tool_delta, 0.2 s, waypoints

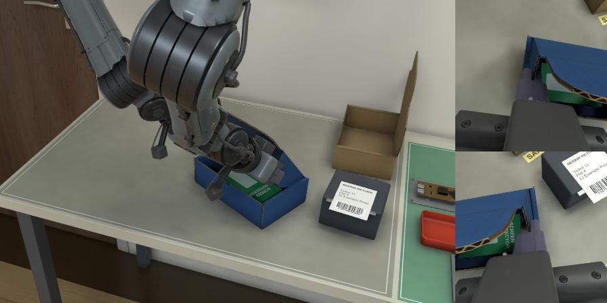R 116 621 826, 52 70 49, 69 -1 -72, 2. L -18 621 969, 53 70 49, 67 1 -74, 2. Base. Camera 1540, 2 57 82, 100 -3 0

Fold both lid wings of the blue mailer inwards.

R500500500500499500514 L500500500499499500498 B500500500
